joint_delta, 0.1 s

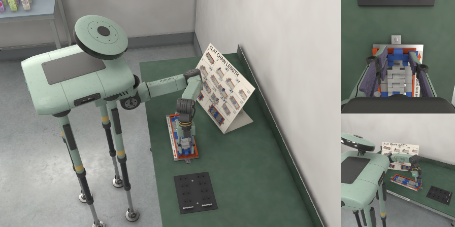R joints 8 96 64 119 78 96 158, 360 -416 936, -8 -25 -97, -95 30 0, 42. Torso joints 572. Base. Camera -173 -1364 2349, 29 62 -73, 90 -43 -1

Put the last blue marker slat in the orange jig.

R497493510506509494501492
